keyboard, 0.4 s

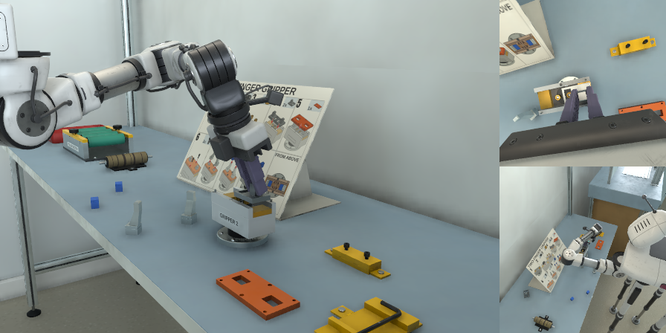R 11 228 793, 31 92 22, 58 0 -81, 16. Base. Camera 1141, 0 24 97, 100 0 0

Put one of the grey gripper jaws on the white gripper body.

> f2 w1 x16
